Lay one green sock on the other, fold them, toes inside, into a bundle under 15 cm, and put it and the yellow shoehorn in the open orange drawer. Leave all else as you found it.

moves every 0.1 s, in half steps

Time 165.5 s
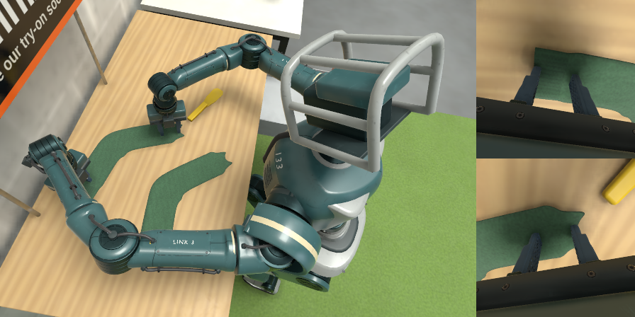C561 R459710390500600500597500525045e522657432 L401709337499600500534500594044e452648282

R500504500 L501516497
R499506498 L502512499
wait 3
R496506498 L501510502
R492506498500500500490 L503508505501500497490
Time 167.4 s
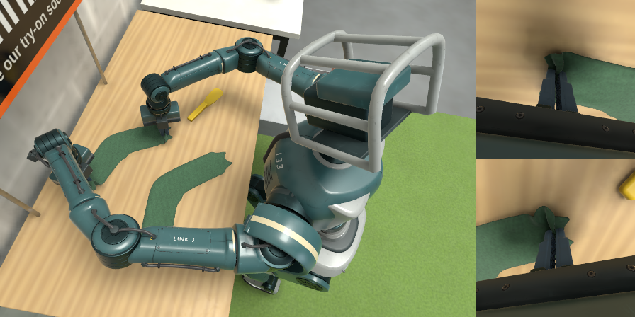C561 R455710389500600500597500525004e519657428 L402709341500600500534500594005e451648285

R495438499 L502440503
R497406495500498500500 L505406501500500500500e504454500
R505396492500496500500 L516396495e507448491
R518406483502492499500 L534406480499494498500e509450464
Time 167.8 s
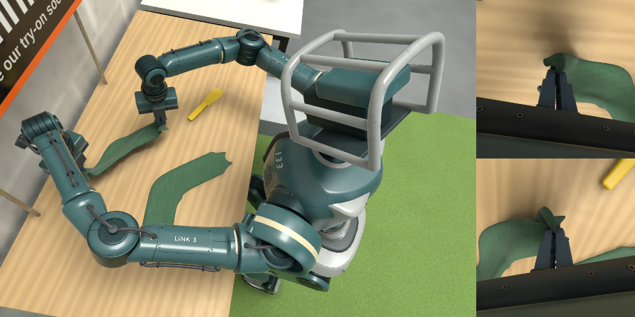C561 R454694388500600499596500526004e518649427 L404693341500600500534500594005e452640284

R532426472502490499500 L555426460499490498500
R546458461500486500500 L573458443500486500500
R554484458500486500500 L582484435500484500500
R557502459500484500500 L586502430499484498500
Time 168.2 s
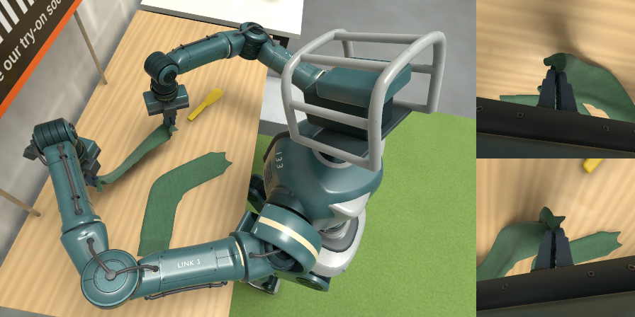C561 R465684379500600500593500536004e519644428 L420683329499600500524500597005e456635266

R558508456500484500500e508500509 L588506429499484498500e532504404
R558510456500484500500 L588508429499484498500e538506408
R558508456499484498500 L587508432499484498500e539514416
R550506463499486498500 L578510440499486498500e538516426
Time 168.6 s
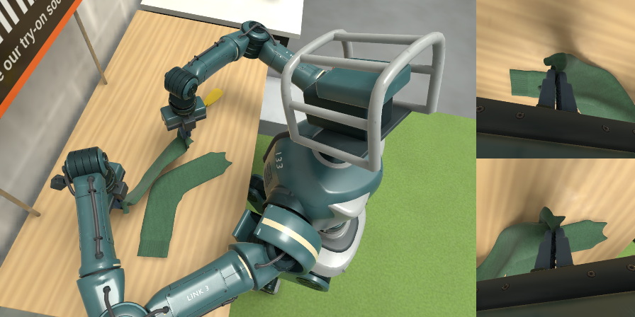C561 R477685371500600500588500547004e521644430 L438684315499600500513500599005e463637247

R542506468499488498500 L564508451499488498500
R524504481 L536506471
R508502493500496500500 L513502490
hold
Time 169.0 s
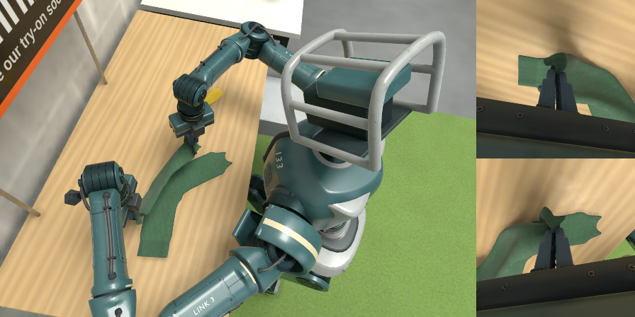C561 R481686367500600500586500551004e520645430 L444685310500600500509500600005e468639239

hold
hold
hold
L500502500500498500500
hold
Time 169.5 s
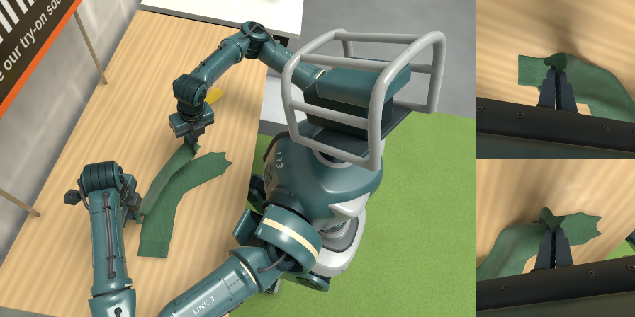C561 R481686367500600500586500551004e520645430 L444685310500600500509500600005e467639239

hold
hold
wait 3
R510530497 L512528497500498500500
R521558492499500498500 L526556494502496499500
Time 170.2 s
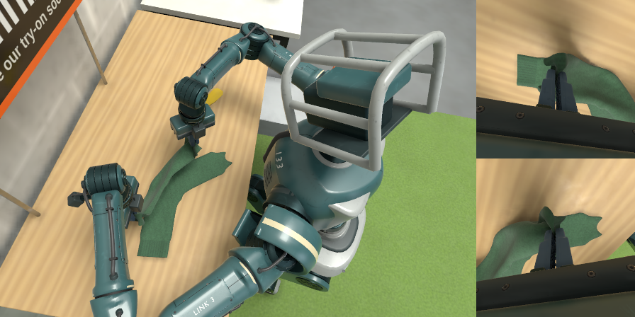C561 R482690367500600500586500551004e520646430 L446689309500600500508500600005e468640239

R535570484 L539570484
R545568478 L546568475
R548562476500498500500 L546562472
R543558479 L540556474
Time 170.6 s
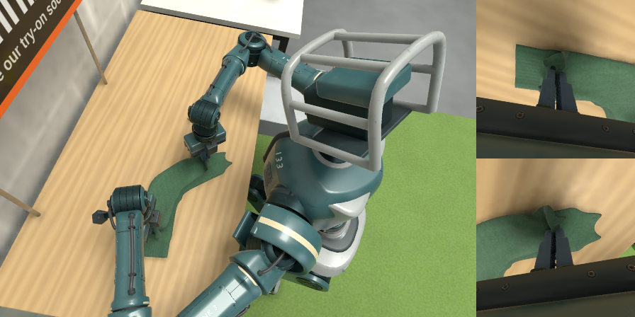C561 R491704363500600500586500552004e521654431 L455703304500600500507500600005e472646232

R532546483 L529546478
R525536487 L522538482
R518520494 L512522488
R512508500500500500507 L504508491500500500507
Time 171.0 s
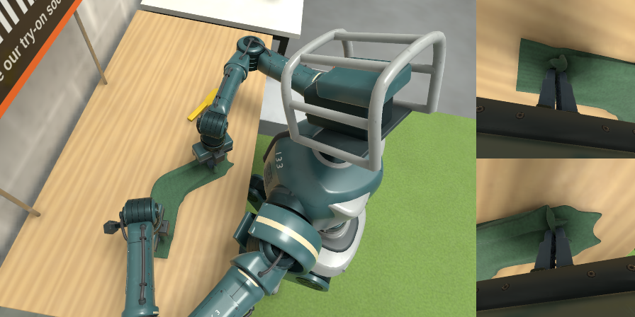C561 R495710361500600500586500552004e521658431 L459709301500600501507499600005e475649228

R508502505 L501502490
R509502507500500500517 L500502488499500498515
R509502507 L499502487
R510502506500500500514 L499502487500500500513
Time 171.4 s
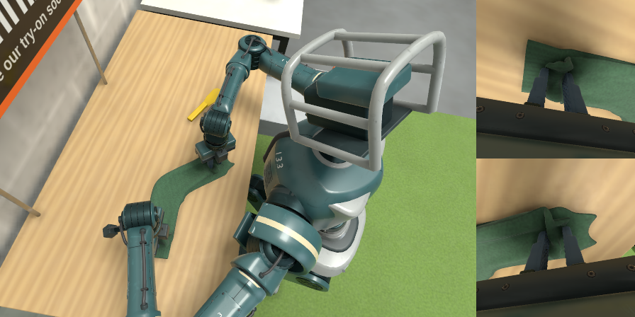C561 R497710362500600500586500552026e522658433 L459709299501600500507500600027e477650227

R510502506 L498502489
R508502505501500497514 L499502491500500500513
R506502506 L498502492
R505502504 L499502494
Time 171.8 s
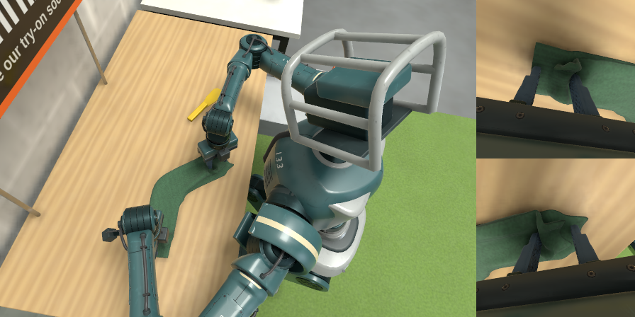C561 R499710363501600500586500552045e523658434 L459709297500600501507499600044e479651225

R504502502500500500500 L500502496
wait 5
R498504501 L499504498
R497506499 L500504500
R495506499502500499489 L500504504497500499489
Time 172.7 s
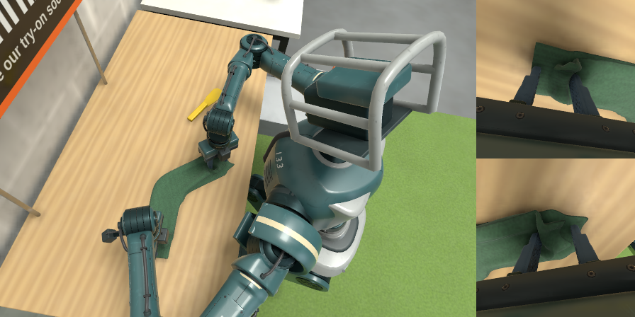C561 R499710363500600500586500552044e523658434 L459709297500600501507499600044e480651224

R491504496 L501504509
R490506494502500499483 L500504512499500498479
R490506494 L500504512
R491506496501500497490 L500504512500500500490
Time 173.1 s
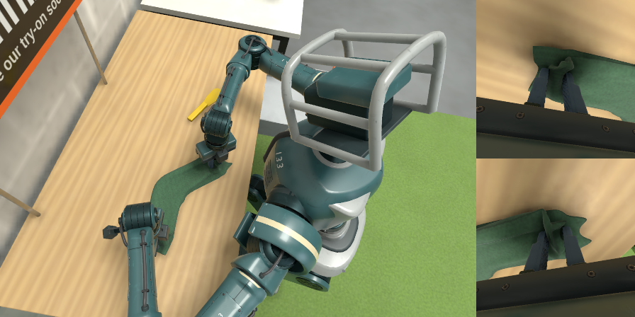C561 R497710362500600500586500551023e522658433 L459709299500600501507499600023e477650226

R491506496499500498490 L500506512500500500490
R492506495500500500492 L501506509499500498492
R492506495502500499494 L500506507499500498494
R493506497 L500506507
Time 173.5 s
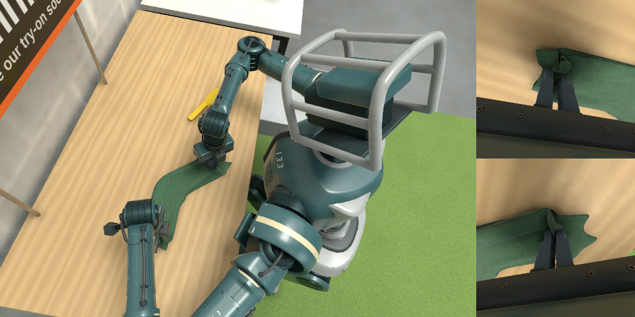C561 R496710361500600500586500551004e521658431 L459709301500600501507499600009e476650228

hold
hold
R497506499
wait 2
R488488495
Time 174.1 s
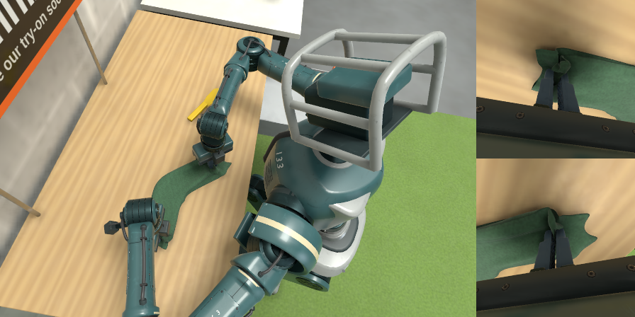C561 R495710360500600500586500551004e521658431 L459709301500600501507499600009e475650228

R478464490
R461446477
R446440464
R435454453
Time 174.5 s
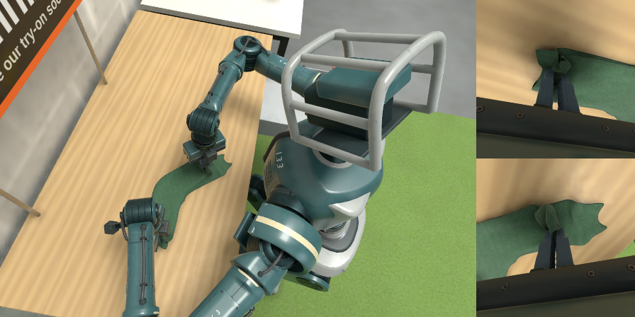C561 R488701356501600500586499551004e517653425 L459709301500600501507499600009e475650228

R430472449
R431496446
R434514448
R444532457
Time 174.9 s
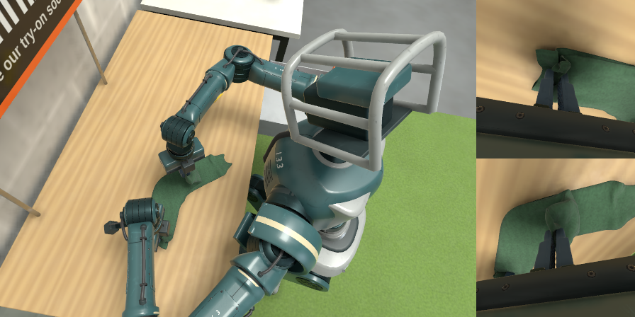C561 R474698345501600500586499551004e510651410 L459709301500600501507499600009e475650228

R455542467499500503500
R469546479
R484542489498500501507
R493526497
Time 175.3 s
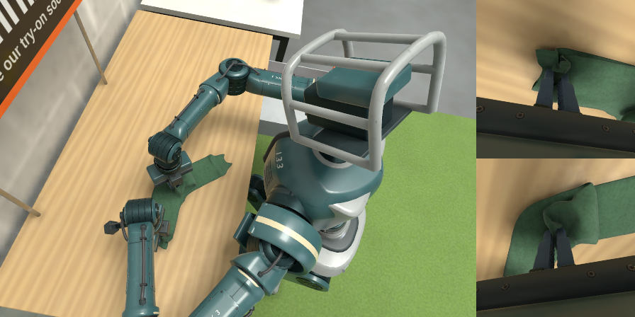C561 R467706340500600500586500551006e508656403 L459709301500600501507499600009e475650228

R500510500500500500515
R501494502
R501484502501500502515
R506458515500504500500e503474517
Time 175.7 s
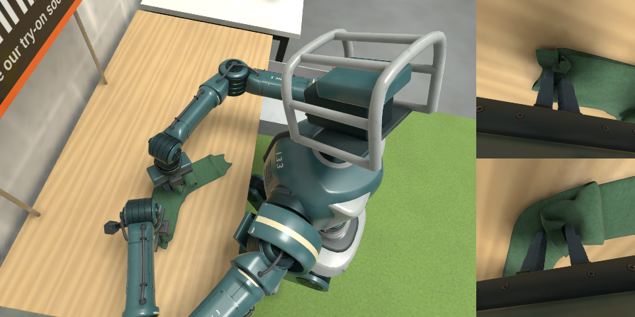C561 R467706340500600500586500551034e508656403 L459709301500600501507499600009e475650228

R512432532500512500503e508458530
R517436555500522500500 Le498504504
R516466574500532500500 L499504503
R513488585499538498500 L501486513500506500500
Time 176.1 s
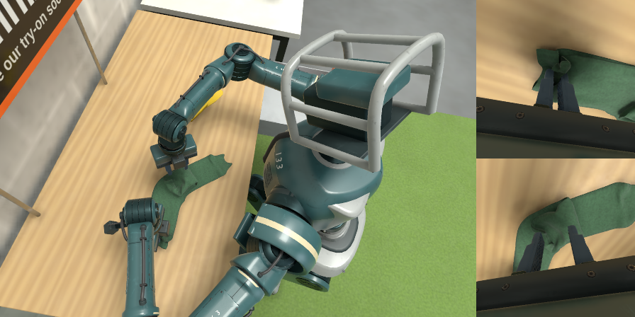C561 R470695350499600500592501538037e511648413 L459709302500600501507499600008e475650228

R515500589499540498505 L500458528498516501500
R515498589502540499500 L499434549498526501500
R515498589502540499500 L500426570500532500500
R514498587500538500500 L503434587500534500500
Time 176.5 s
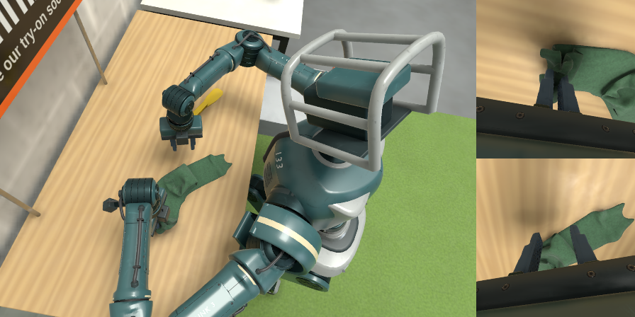C561 R473695366500600500599500514042e519649428 L459700309500600500520500598008e468645236

R515498589499538498504 L503446596500536500500e448450596
R514498587501540497500 L509460602500536500500
R514498587502540499500 L515470603500536500500
R514498587500538500500 L528482598500538500500
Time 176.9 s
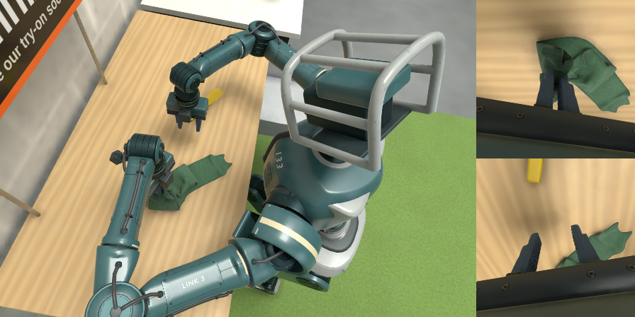C561 R477694387500600500598500482046e529650440 L461689331500600499547501588008e458636257

R515498589500538500505 L542496589502538499500
R514498587500540500500 L558512577502538499500
R513498585502540499500 L572526566502538499500e488494582
R515498580502536499500 L579536558500536500500
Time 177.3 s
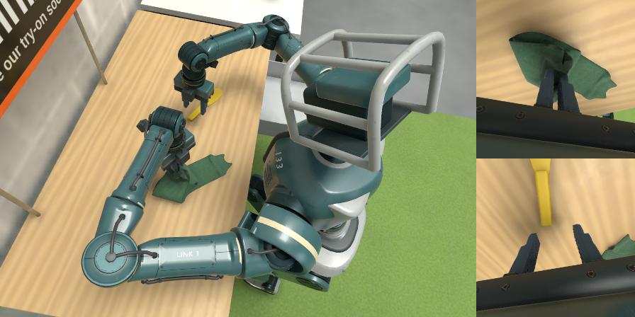C561 R480694405500600500589500455051e540651449 L472690348500600500569500572008e454634276

R513498569500530500500 L579544551500534500500
R508498544500518500500 L569552542502528499500
R501498518500508500500 L553558531502522499500
L537556520502516499500
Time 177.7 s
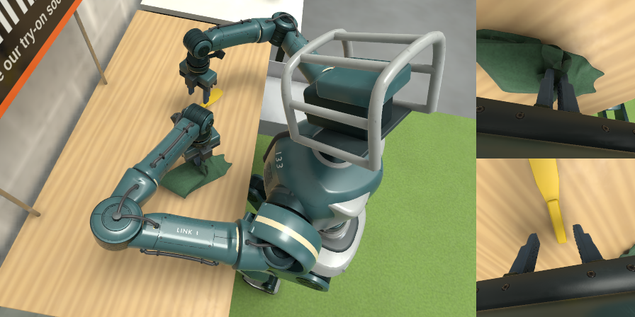C561 R482693415500600500581500442051e546651453 L487701357500600499583500556008e453637291

L525550515502512499503
L515532510
L507512503500502500515
L503496501
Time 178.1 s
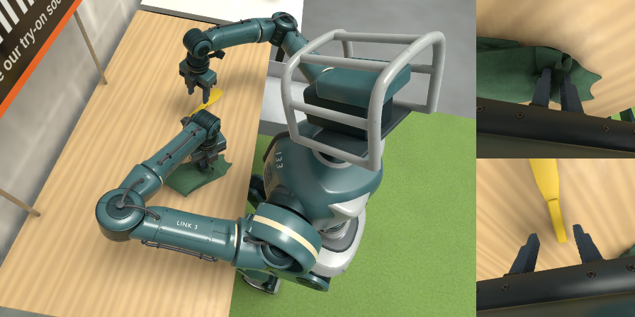C561 R482693415500600500581500442051e545651453 L490708360500600500586500552016e453641296

L501488502500500500521
L498472501
L493454497500500500521e505470488
L489446490500498500500
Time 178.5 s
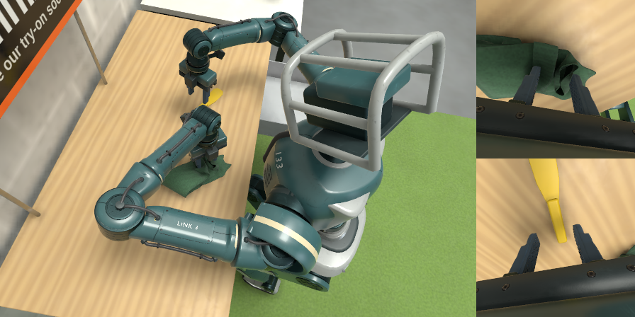C561 R482693415500600500581500442051e545651453 L490702359500600500586500552050e454638295

L484450484500496500521
L477460477500492500500
L473470470500488500521
L467476464500486500500
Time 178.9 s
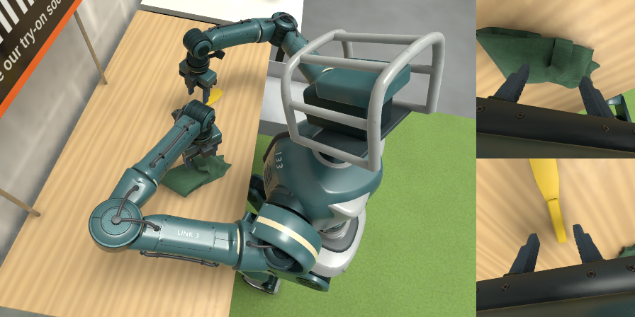C561 R482693415500600500581500442051e545651453 L486693355500600500583500556079e454634287

L464480459500486500521
L463482457500484500500
L460484456498484501516
L465486460498486501500
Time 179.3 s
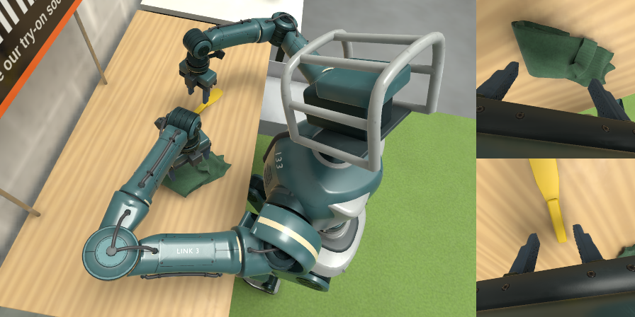C561 R482693415500600500581500442051e545651453 L478689346500600500576500565109e454634275

L471488466500488500500
L482492478500492500500
L492496491
hold
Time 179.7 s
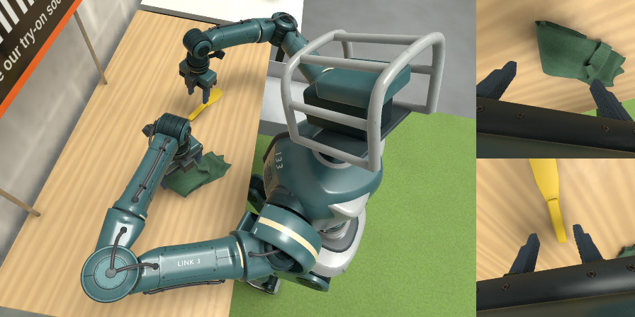C561 R482693415500600500581500442051e545651453 L474687341500600500572500569110e455634268

hold
L521510520500508500500e497492530
L548520541499516498496e493490558
R501502502 L567526558499522498500
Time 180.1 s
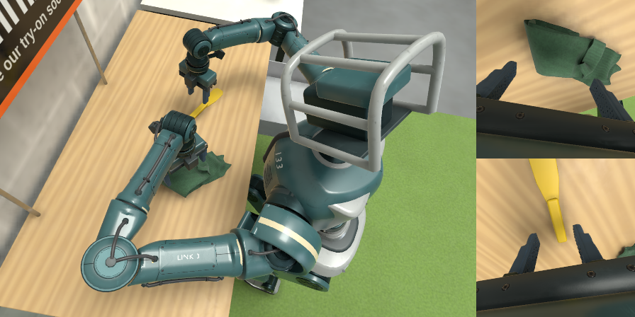C561 R482693415500600500581500442051e545651453 L478689345500600500576500565106e455633274

L572528562500522500500
L567526558500522500500
L556522548500518500500
L532514527502510499500
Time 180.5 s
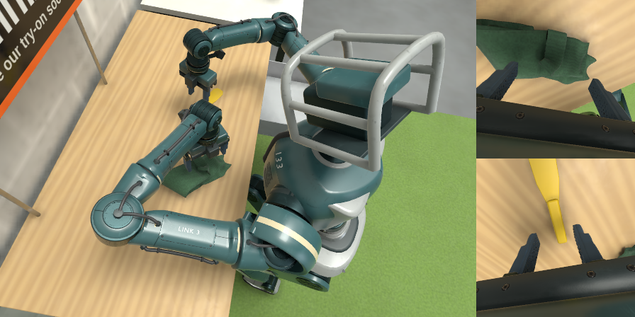C561 R482693415500600500581500442051e545651453 L492695357500600499585501553106e454634293

L512506512502504499497
L501500502502502499497
hold
L500500500500500500500
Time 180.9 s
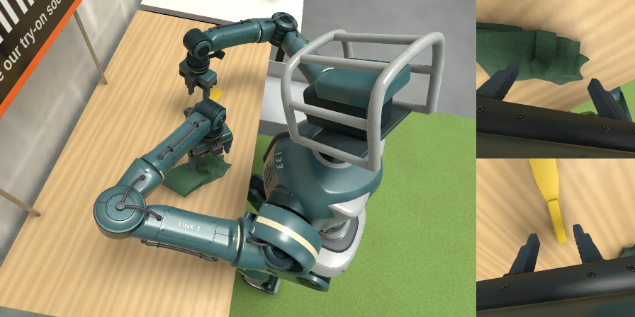C561 R482693415500600500581500442051e545651453 L493695358500600500586500551103e454634295

hold
hold
L497514499
L497530502499500503500
L495544503498500504500
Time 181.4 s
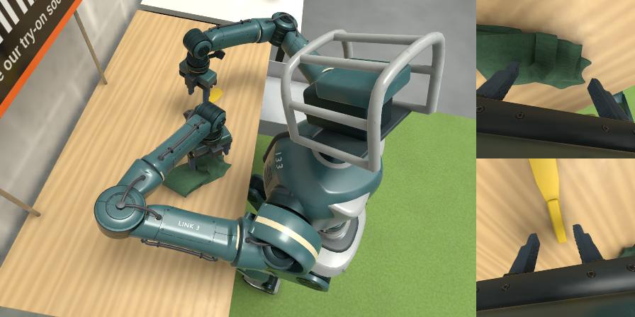C561 R482693415500600500581500442051e546651453 L493699359499600499586501551103e454635295

L495548503499500505500
L495544503
L497534502499500503493e499512510
L496520500e500502504
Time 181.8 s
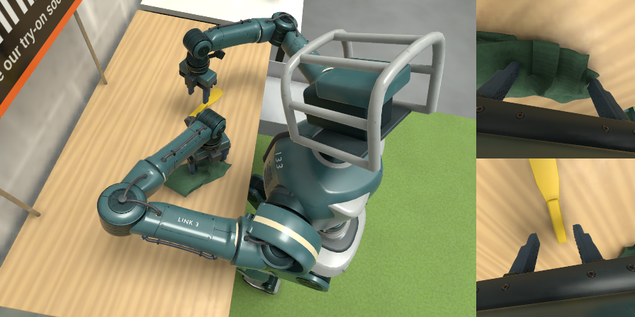C561 R482693415500600500581500442051e546651453 L492707359497600498586503552103e454639298

L495506499500500500478
L493502497
L492500495500500500477
L492500495
